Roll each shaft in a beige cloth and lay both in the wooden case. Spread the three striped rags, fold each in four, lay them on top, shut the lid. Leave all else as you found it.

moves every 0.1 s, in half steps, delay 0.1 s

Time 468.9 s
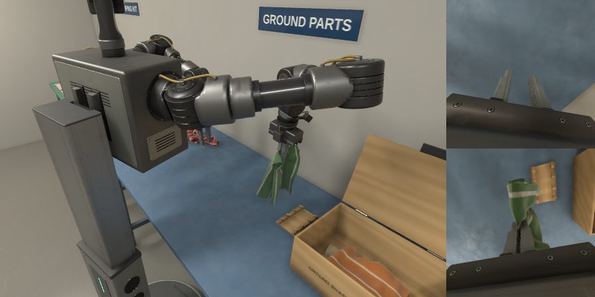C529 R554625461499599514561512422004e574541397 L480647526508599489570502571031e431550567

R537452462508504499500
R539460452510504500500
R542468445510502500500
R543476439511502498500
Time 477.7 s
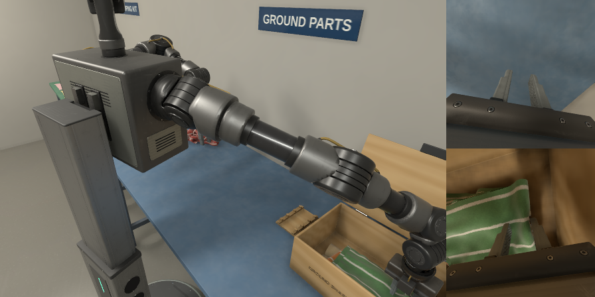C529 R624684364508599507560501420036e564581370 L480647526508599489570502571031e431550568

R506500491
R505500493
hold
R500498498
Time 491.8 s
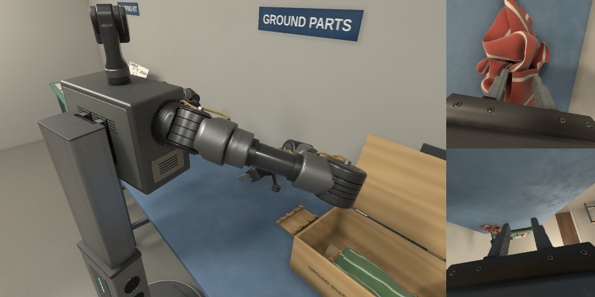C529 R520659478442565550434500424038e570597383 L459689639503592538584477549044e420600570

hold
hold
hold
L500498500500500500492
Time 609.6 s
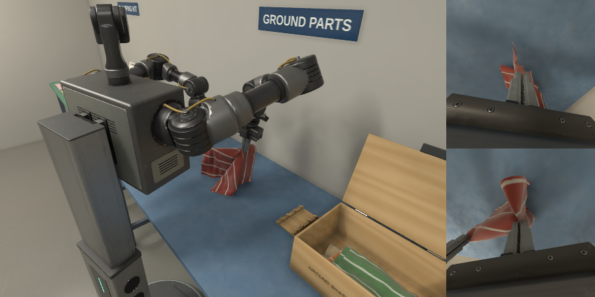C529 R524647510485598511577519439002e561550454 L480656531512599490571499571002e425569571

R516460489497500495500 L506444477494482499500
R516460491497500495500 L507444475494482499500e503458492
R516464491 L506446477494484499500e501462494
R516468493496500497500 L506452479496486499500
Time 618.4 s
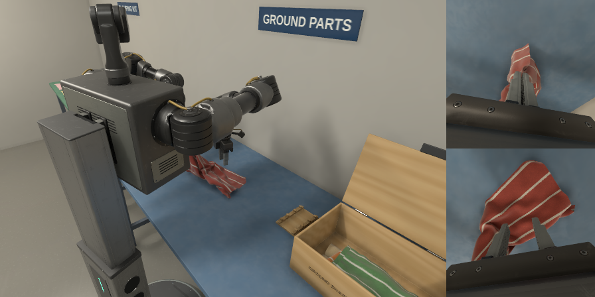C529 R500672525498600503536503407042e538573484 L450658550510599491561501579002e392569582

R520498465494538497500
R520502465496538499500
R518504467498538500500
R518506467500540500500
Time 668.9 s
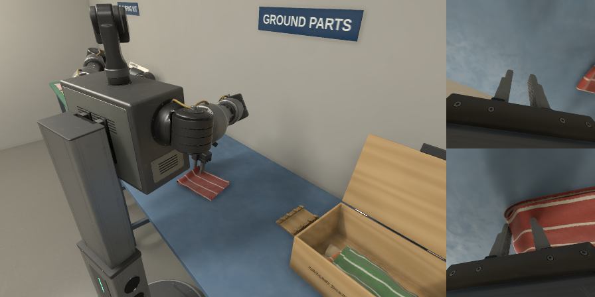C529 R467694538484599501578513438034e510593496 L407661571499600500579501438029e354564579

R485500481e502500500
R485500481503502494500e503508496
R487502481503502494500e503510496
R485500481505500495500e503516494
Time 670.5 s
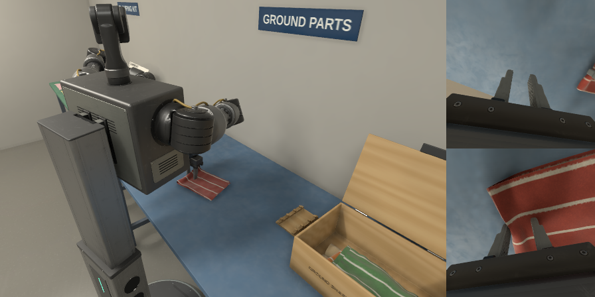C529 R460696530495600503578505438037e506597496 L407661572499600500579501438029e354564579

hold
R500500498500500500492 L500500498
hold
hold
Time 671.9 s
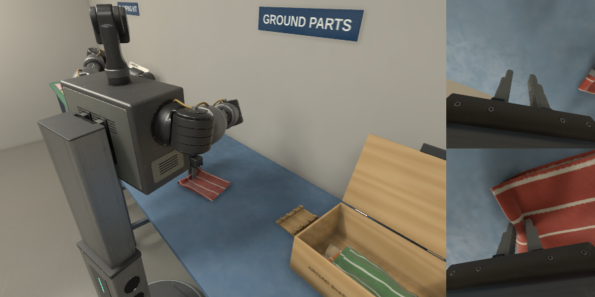C529 R460696530496600503578505438019e505598496 L407661571499600500579501438029e354564579

hold
R500500498500502500493
R502500500500502500493
hold
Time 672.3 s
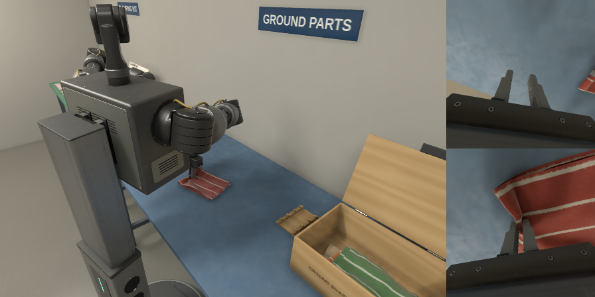C529 R460696530496600503578505438009e506598496 L407661571499600500579501438029e354564579

hold
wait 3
R500498500 L500496500
R500488500e498488500 L500486500e500486500
R500472500e498470500 L500470500e502468500
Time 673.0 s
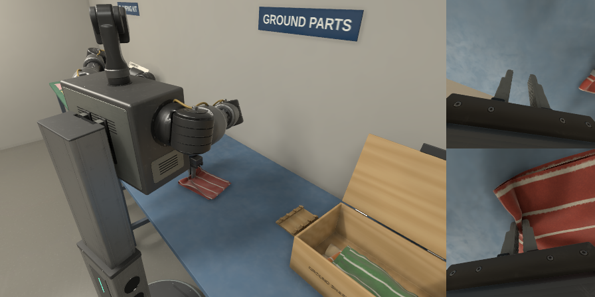C529 R460696530496600503578505438009e506598496 L407661571499600500579501438029e354564579

R500454500e500454500 L500454500e502452500
R498444498e502448500 L500444498e498448500
R498440498e504444501 L500440498e498446500
R500444498e502446500 L500444498e498448500
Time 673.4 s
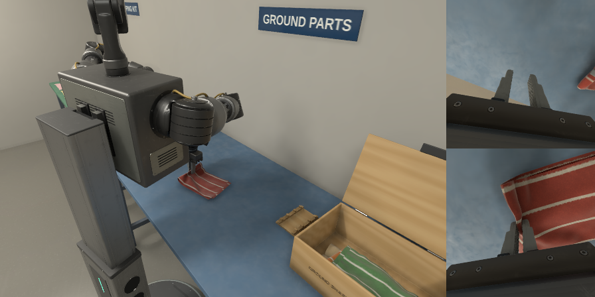C529 R460688530496600503578505438009e506590496 L407653572499600500579501438029e354556579

R502448500e500450500 L500450500e500450500
R502456500e498456500 L500458500e502456500
R500470500e496464499 L500470500e504464503
hold
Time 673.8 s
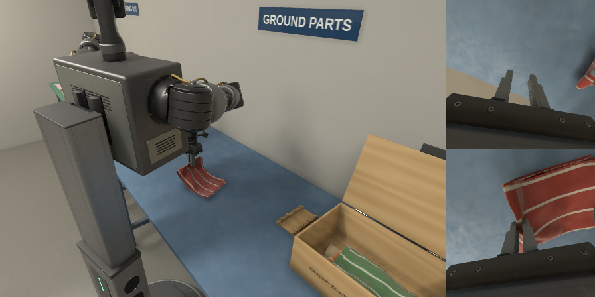C529 R460678530496600503578505438009e506580496 L407642571499600500579501438029e354546579

hold
R500500500
hold
hold
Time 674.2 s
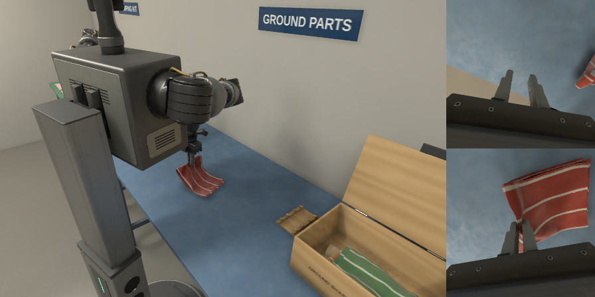C529 R460676530496600503578505438009e506578496 L407641571499600500579501438029e354544579

R505484497
R509468494502500500500
R516452491504502501500
R520444489
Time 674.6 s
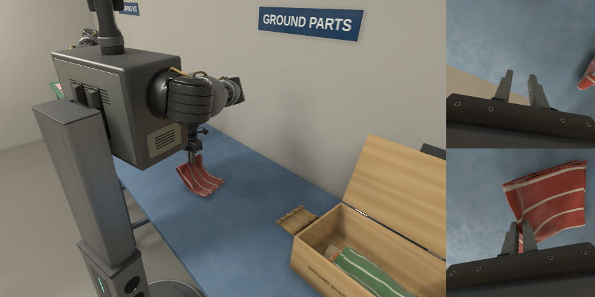C529 R461674530496600503578505438009e507576496 L407641571499600500579501438029e354544579

R520440489504502503500
R520440489
R520440489504502503500
R521442487502504500500
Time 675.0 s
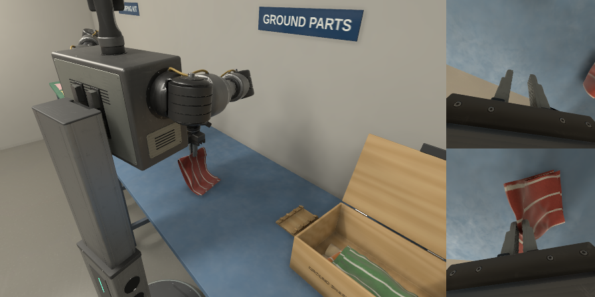C529 R465662528495600506577508437009e516569495 L407641571499600500579501438029e354544579

R525442486502504500500
R530446481502502502500
R539450474504504503500
R549454466e556460471
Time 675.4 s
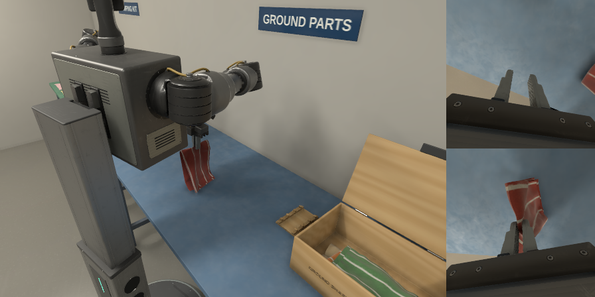C529 R470651525494600508576510435009e524561492 L406641571499600500579501438029e354544579

R558462460502506500500e556446471
R563466456502506500500e555444463
R563470454500506500500
R563468454500506500500
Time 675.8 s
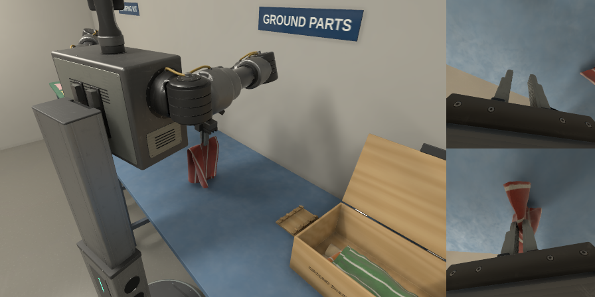C529 R480643518494599511573512433009e535552486 L407641571499600500579501438029e354543579

R565468455502506500500
R563470452502506500500
R563470454502506500500
R558472460500506500500
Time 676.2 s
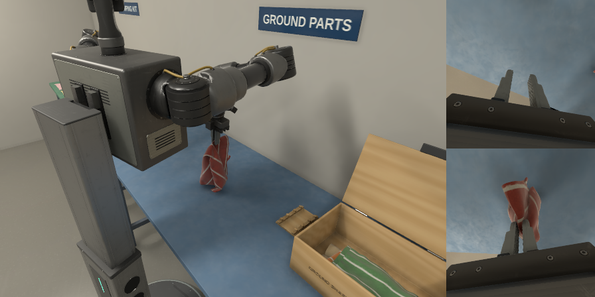C529 R493637508494599512570513430009e548547475 L407641571499600500579501438029e354544579

R547478466500504500500
R535484476
R519492487500502500500
hold
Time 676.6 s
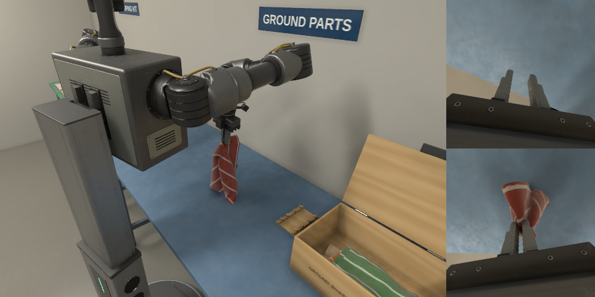C529 R503632501494599513568514428009e556543465 L407640571499600500579501438029e354544579

hold
hold
hold
hold
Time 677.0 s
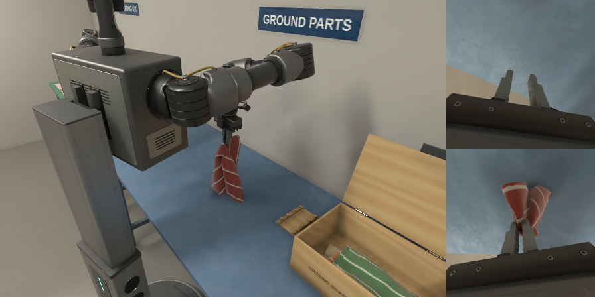C529 R504632501494599513568514428009e557543464 L407641571499600500579501438029e354544579

hold
hold
hold
hold
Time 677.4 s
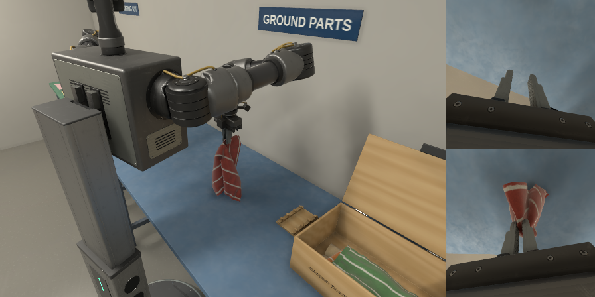C529 R504632501494599513568514428009e557543464 L407640571499600500579501438029e354544579

hold
hold
hold
hold
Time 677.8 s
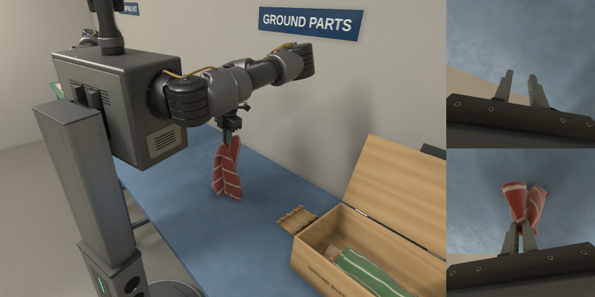C529 R504632501494599513568513428009e557543464 L407640571499600500579501438029e354544579

hold
hold
hold
hold
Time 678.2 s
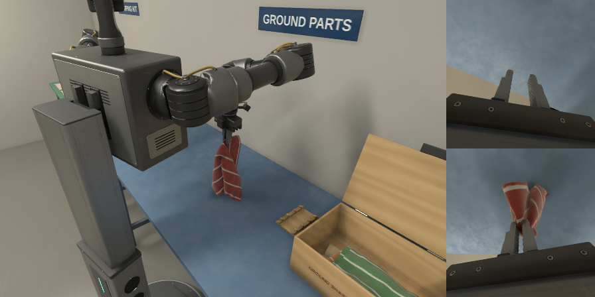C529 R504632501494599513568513428009e557543464 L407640571499600500579501438029e354544579

hold
hold
hold
hold
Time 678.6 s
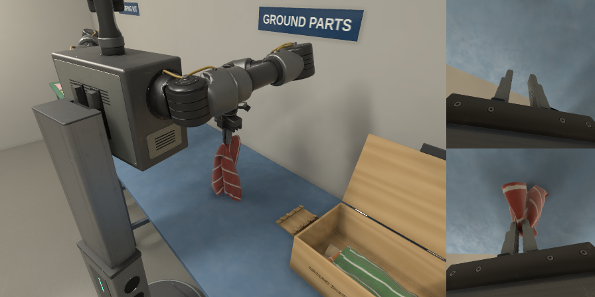C529 R504632501494599513568513428009e557543464 L407640571499600500579501438029e354544579

hold
hold
hold
hold
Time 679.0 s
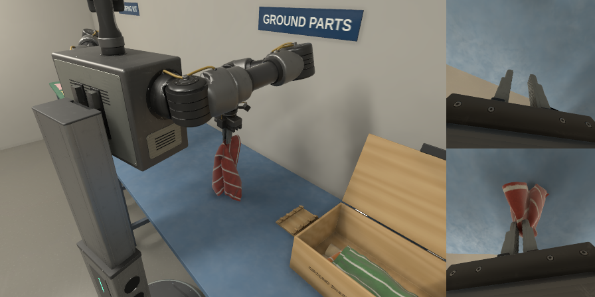C529 R504632501494599513568513428009e557543464 L407640571499600500579501438029e354544579

hold
hold
hold
hold
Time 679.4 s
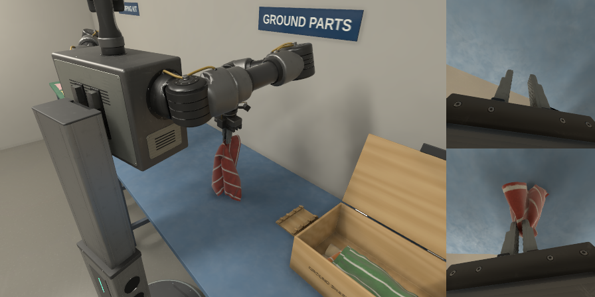C529 R504632501494599513568513428009e557543464 L407640571499600500579501438029e354544579

hold
R500498498 L500502500
L500506500
R500498500e498494500 L500514500e502514500
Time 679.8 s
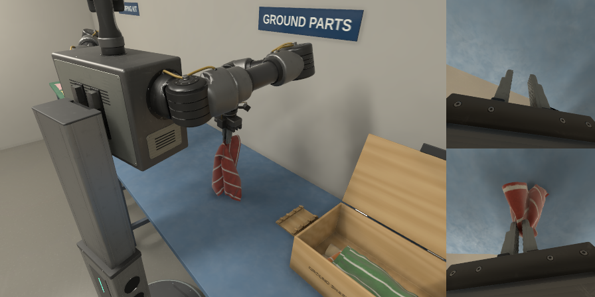C529 R504632501494599513568513428009e557543464 L407641571499600500579501438029e354544579

R500498500e496498497 L500524500e500524500
Re497502495 L500532500e500532500
Re499506492 L500536500e500536500
Re497506491 L500538500e500538500
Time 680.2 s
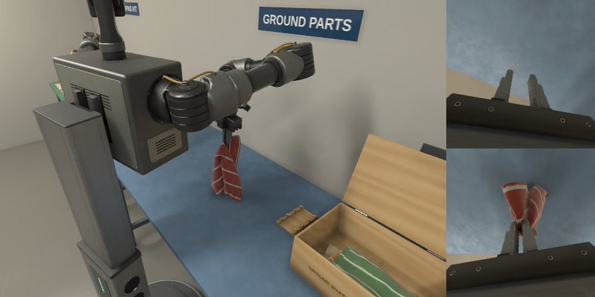C529 R504632501494599513568513428009e557543463 L407645571499600500579501438029e354548579

Re497508491 L500542498e500544500
Re497508491 L500540498e500542500
Re497508491 L500540500e500540500
Re497508491 L500536500e500536500
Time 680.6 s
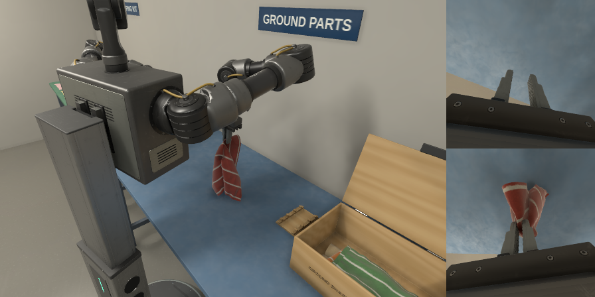C529 R504631501494599513568514428009e557544461 L407653571499600500579501438029e354556579

R500502500e497508491 L500530500e498530500
Re497506493 L500522500e498524500
L500514500
hold
